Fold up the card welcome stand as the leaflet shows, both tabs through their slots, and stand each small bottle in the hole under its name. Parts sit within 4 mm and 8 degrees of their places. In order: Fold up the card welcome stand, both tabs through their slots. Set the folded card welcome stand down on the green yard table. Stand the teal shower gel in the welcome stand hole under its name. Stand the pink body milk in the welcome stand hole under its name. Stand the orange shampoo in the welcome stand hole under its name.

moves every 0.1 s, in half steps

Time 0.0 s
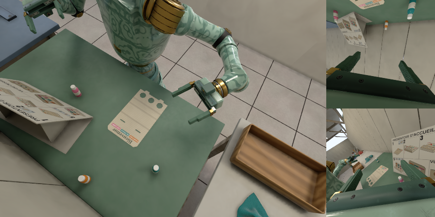C563 R401616394544514411413530461110e387662489 L523628315412522459540488409110e577633408

hold
B499502501
B497506503
B493511506
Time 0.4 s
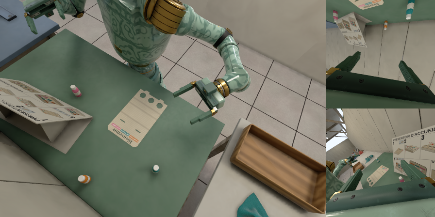C563 R403616393545514412413530461110e388662488 L525628315412522458540488409110e579633408

B489516510
B486521513
B484526515
B481530517
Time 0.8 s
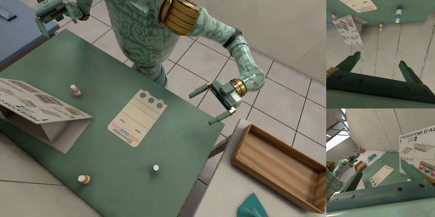C563 R416616387548514414415530457110e397662482 L542628314414522455544488411110e590633409

B479533519
B477536521
B476537521
B476538522
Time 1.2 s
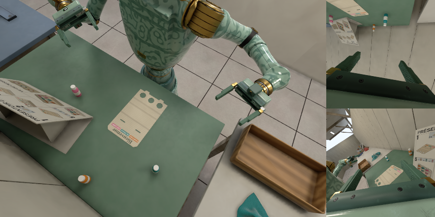C563 R438616379554514417418530452110e412662473 L568628314417522449549488414110e609633412

B476538522
B476537521
B477535520
B480532519
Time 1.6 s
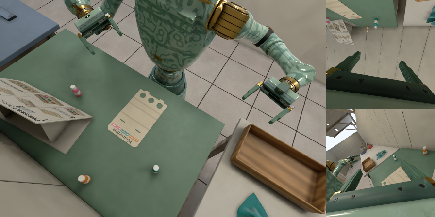C563 R461616372559514420421530447110e429662465 L594628315420522444554488417110e629633416

B482528517
B484524514
B487520511
B491515508
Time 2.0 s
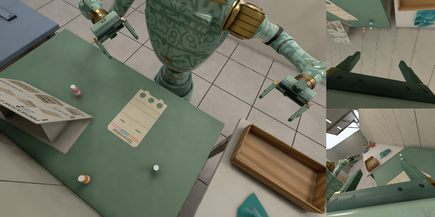C563 R475616369562514423423530444110e440662459 L610628317422522441558488419110e643633419

B495509505
hold
hold
hold
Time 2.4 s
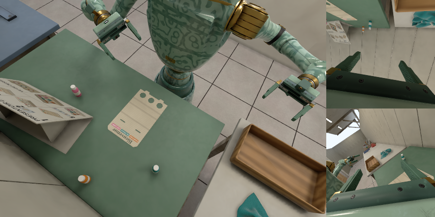C563 R476616368562514423423530443110e443662458 L612628318422522441558488419110e646633420

hold
hold
R500498500
R499492502e489486509
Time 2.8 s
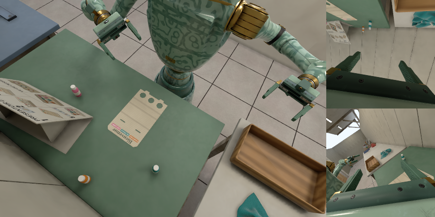C563 R476616368562514423423530443110e443662458 L612628317422522441558488419110e646633420

R501486503e482472517 Le499492502
R501480503e481466519 Le499488502
R500476500e484462516 L502502501e499486504
R500472500e487458514 L500502500e499484504
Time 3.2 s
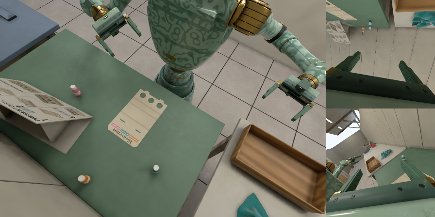C563 R476611368562514423423530443110e439655461 L612628317422522441558488419110e645630420

R500468500e489454515 L500502500e499480504
R499462502e489450513 Le499478504
R499460502e489446513 Le497476503
R500458500e489444513 Le497476503
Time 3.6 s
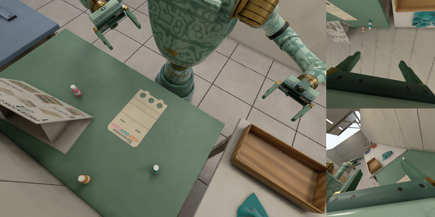C563 R476603369562514423423530443110e436645464 L612628317422521441558488420110e645626421

R500456500e490444511 Le497474503
R500456500e492446510 Le497472501
R500456500e492444512 Le497472501
R500460500e492444512 Le496472501
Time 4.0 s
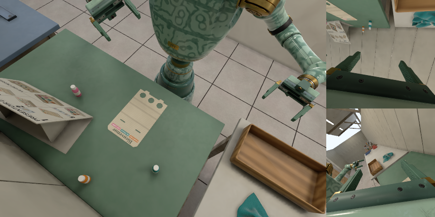C563 R477594368562514423423530443110e434632466 L612628317422522441558488419110e644620421

R498462499e494448513 Le496472501
R498464499e494452511 Le496474501
R500468500e493456508 L500498500e496478499
R500470500e491460508 Le496482499
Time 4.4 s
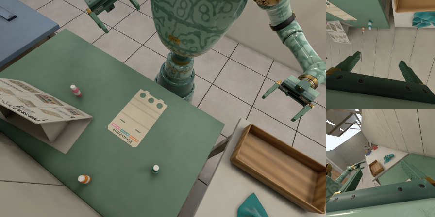C563 R476586368562514423423530443110e433622468 L612628317422522441558488419110e643615421

R500476500e491466508 Le498484499
R500482500e494472506
R500488500e492480506
Re492486506
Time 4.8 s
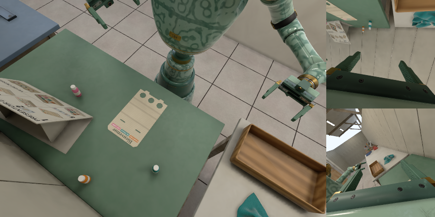C563 R476583368562514423423530443110e431615470 L612628317422522441558488419110e642613421

hold
hold
R487506489504496499494 L494496500502500507500
R472514476510490497480 L486496497505498516495
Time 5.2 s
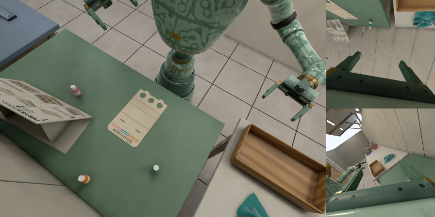C563 R475584367563515424424531443105e430614469 L612628318422521441558489419110e642613421

R457524460517482493500 L476496496509498524500
R445534452520476492484 L470496494511498531497
R435540448520474490500 L468496493511496535500
R431544449522474491482 L468496493513496536496
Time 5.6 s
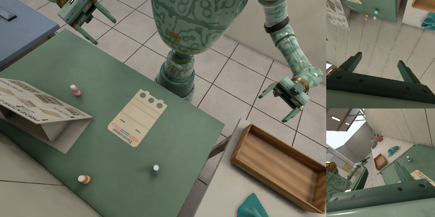C563 R462592356577520440438545436060e426610458 L605627316420506440560512421098e637618420

R430544451523474489500 L468496495514496534500
R429546453522476486484 L468496495514496534497
R429548455522482484500 L468496493516496535500
R430548457524486485500 L468498493516494535496
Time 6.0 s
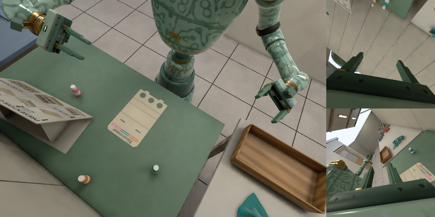C563 R447603347589519458456562435040e424601439 L598627315423493437557536426091e631623420

R444538466521492488500 L468500495516494533500
R462528476515500493500 L468502493519494532496
R480516489510502497500 L466504495521494532500
L465504497521494532496
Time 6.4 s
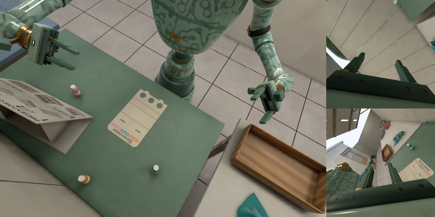C563 R440607343591518462461570441040e426594427 L592627313428485433550556434087e623627422

R498502499 L465504497522494529500
L464508494523494527496
L461510495525492527500
L459510497526492528496
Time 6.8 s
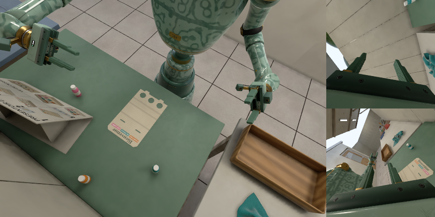C563 R440608342590518461460570441040e426594426 L583629312436482425537578450075e616629425

L458512498527492526500
L458514498528492524495
L455516502528494522500
L453520503528494522495e482498515
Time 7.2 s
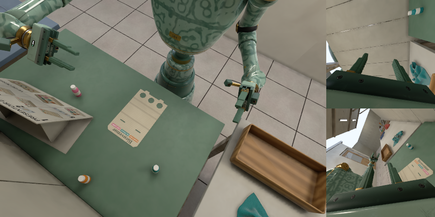C563 R440608342590519461460570441040e426594427 L573632312443488419524592469065e611630428

L449522506531492521500e485498514
L444522509531492521494e499496510
L441524512532494519500e522494499
L436526514532496519494e553492480
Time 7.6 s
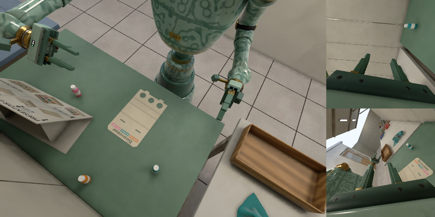C563 R440608342590519461460570441040e426594427 L561637314449499414510599493053e610629430

L432528519534496518500e601486439
L431530523535498516493e606486411
L433536528536500512500e570494412
L430538531537502508495
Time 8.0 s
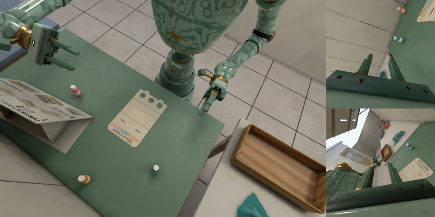C563 R440608342590519461460570441040e426594426 L548643318450512415499599515046e627627415

L431536536539506505500
L435532535537508502495
L440532534536512500500
L442530535537514498495
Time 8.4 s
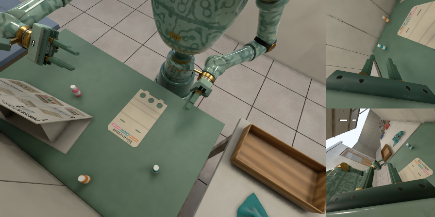C563 R440608342590519461460570441040e426594427 L533651326445534424498591541036e627630403

L446526534537514498500
L450524536537516498496
L454524537535518495500
L458524536534518495500
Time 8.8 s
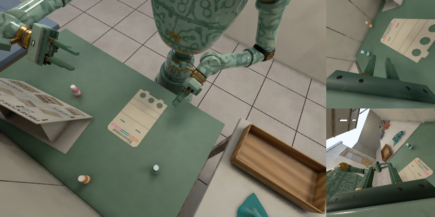C563 R440608342590519461460570441040e426594427 L521657335438555444508575565027e623632392

L461524535534518495500
L460522537534520493496
L462522536534520493500
L467524535534520493500
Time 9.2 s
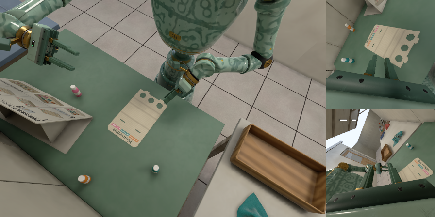C563 R440608342590519461460570441040e426594427 L513663343435569469522556579023e618634382

L469522536534520493500
L471522537532520492500
L473522537532520492500
L473520535532518492500
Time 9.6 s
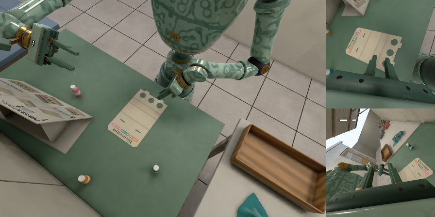C563 R440608342590519461460570441040e426594427 L507668351438578496538535586023e612634372

L476520534532518492500
L478520535532518492500
L478520535533518490500
L480520533531518489500
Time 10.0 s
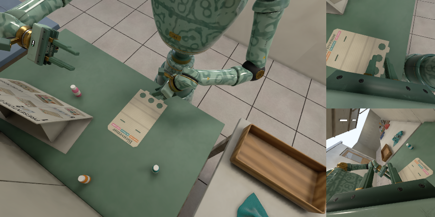C563 R440608342590519461460570441040e426594427 L503673358445580522551511585023e604633365

L485514526526514492500
L489508520518510496500
L495504509509506499500
L499502504
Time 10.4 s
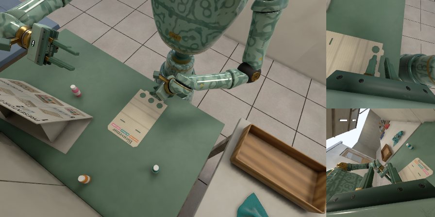C563 R440608342590519461460570441040e426594427 L501675362449579535557500582023e598633362

L499498502500500500500
hold
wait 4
R501498503
hold
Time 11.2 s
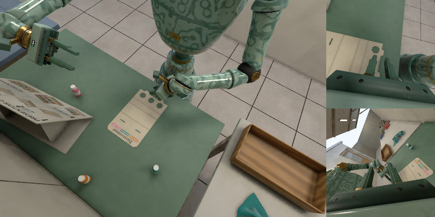C563 R440608342590519461460570441040e426594427 L501674362449579535556500583023e598633361

L502500501
hold
hold
L500520500
L499540502e492510518
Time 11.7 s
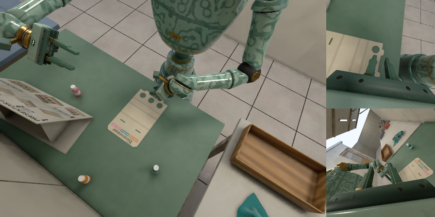C563 R440607343590519461460570441040e426594427 L501676362449579535557500582023e598633362

L497552501e488512521
L500554500500500500500e488508517
L500540500e492506512
L502524501500500500500
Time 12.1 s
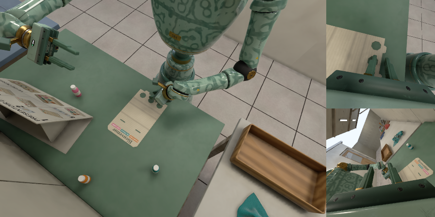C563 R440607343590519461460570441040e426594427 L500687362449579535557500582023e596635366

L500516500
L500514500
hold
hold
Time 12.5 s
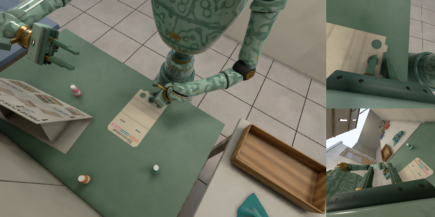C563 R440607343590519461460570441040e426594427 L500689362449578535557500582023e596635366

hold
L502504501499500497477
hold
hold
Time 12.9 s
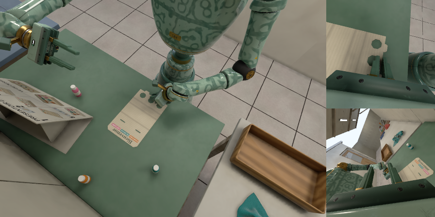C563 R440607343590519461460570441040e426594427 L500689362449579535557500582008e595635366

L501504503500500500500
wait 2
L499484502500500500500
L500464500497500503500
L497444497490500509500
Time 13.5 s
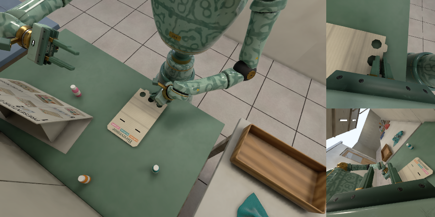C563 R440608343590519461460571441040e426594427 L500685362449579534557502582008e597635366

L499440497483500513500
L497436497478500516500
L497432497475500517500e523500512
L495432496475500517500e521500513
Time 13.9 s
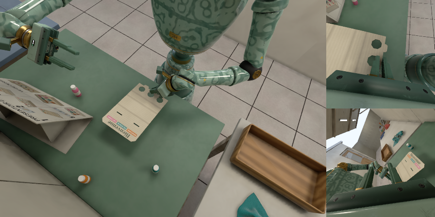C563 R440607343590519461460570441040e426594427 L499672361440577522556520581008e602634366

L496438499475500517500e519500513
L494446500475500517500e516502516
L491458501475500517500e512506521
L488468504477500518500e510508527
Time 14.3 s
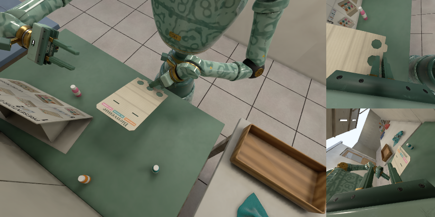C563 R440607343590519461460570441040e426594427 L498660361431572508552541575008e606635370

L487476506477500518500
L487480508475498517500
R503500499 L486484510475498517500
R512502496 L486484510475498517500
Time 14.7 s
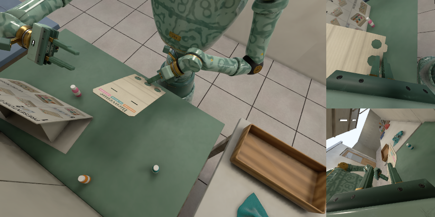C563 R440608342590519461460570441040e426594427 L495656362422563496545560566008e607636377

R522504493 L488484511476498515500
R527506490 L491486508478498514500
R524506491 L492490506485500512500
R515504494 L496496505492500506500
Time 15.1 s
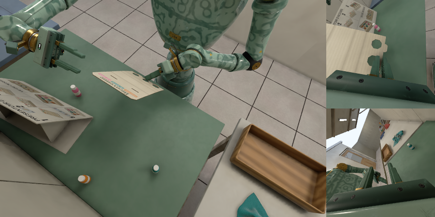C563 R445609341590519461460570441040e427596427 L493653364416553487538573557008e609637382

L499498502
hold
hold
hold
hold
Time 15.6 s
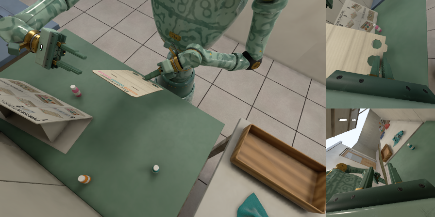C563 R445609340590519461460570441040e427597427 L493653364416552486537574556008e609637383

R518502496
R536506487
R553508480
R558510478
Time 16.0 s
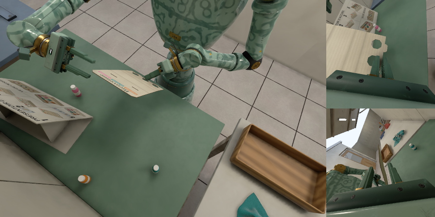C563 R454610337590519461460570441040e429599426 L493653364416553486537574556008e609637383

R553510480
R541508484
R522504491
hold
